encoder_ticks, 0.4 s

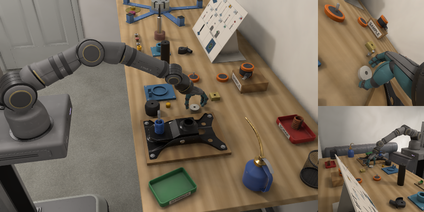R joints -21 66 -24 57 42 25 -25, 690 111 23, 0 0 -100, 98 17 0, 55, tips 13 5 105, 20 74 106, 5 72 106. Torso joints 571. Base. Camera 396 -820 817, 11 76 -64, 99 -15 -1
1815,2800,1780,2696,2522,2338,1764,55,13,5,105,20,74,106,5,72,106,571,0,0,2048

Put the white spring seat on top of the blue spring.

1820,2818,1787,2686,2524,2328,1761,43,13,9,105,20,67,106,5,63,106,571,0,0,2048
